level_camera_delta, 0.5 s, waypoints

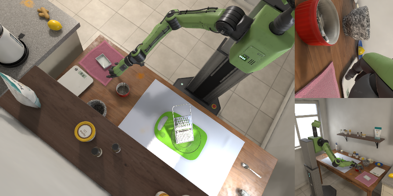R -97 1204 579, -62 70 35, -46 3 -89, 60, tips 15 -5 125, 15 99 125, 7 43 74, -10 40 66. Camera 1274, 10 94 31, 99 -11 0

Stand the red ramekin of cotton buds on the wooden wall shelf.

R613491377497467500501t500499500i500500500m500501499r500500500
